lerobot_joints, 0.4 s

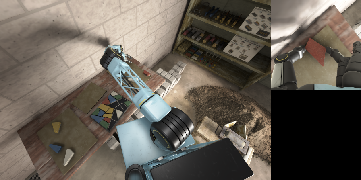R joints -21 85 -42 54 53 35 86, 1018 24 45, 34 -12 -93, -27 -96 3, 62, tips 0 -45 176, 30 119 161, 0 40 178, -30 119 162. Torso joints 749. Base. Camera 5 182 1025, 49 -16 -85, -32 -95 0
{"j1.pos": -21.4, "j2.pos": 85.3, "j3.pos": -41.8, "j4.pos": 54.2, "j5.pos": 52.7, "j6.pos": 35.0, "j7.pos": 86.2, "grip.pos": 40, "thumb_x.pos": 0.0, "thumb_y.pos": -44.8, "thumb_z.pos": 175.9, "index_x.pos": 30.3, "index_y.pos": 119.3, "index_z.pos": 161.3, "middle_x.pos": 0.0, "middle_y.pos": 40.1, "middle_z.pos": 178.0, "ring_x.pos": -30.3, "ring_y.pos": 118.8, "ring_z.pos": 161.7, "t1.pos": 748.7, "forward.pos": 0.0, "left.pos": 0.0, "turn_left.pos": 0.0}

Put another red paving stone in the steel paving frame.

{"j1.pos": -21.6, "j2.pos": 84.7, "j3.pos": -41.7, "j4.pos": 54.9, "j5.pos": 52.7, "j6.pos": 35.0, "j7.pos": 86.0, "grip.pos": 31, "thumb_x.pos": 0.0, "thumb_y.pos": -27.8, "thumb_z.pos": 172.9, "index_x.pos": 30.3, "index_y.pos": 106.5, "index_z.pos": 169.8, "middle_x.pos": 0.0, "middle_y.pos": 15.1, "middle_z.pos": 172.1, "ring_x.pos": -30.3, "ring_y.pos": 105.9, "ring_z.pos": 170.4, "t1.pos": 748.9, "forward.pos": 0.0, "left.pos": 0.0, "turn_left.pos": 0.0}
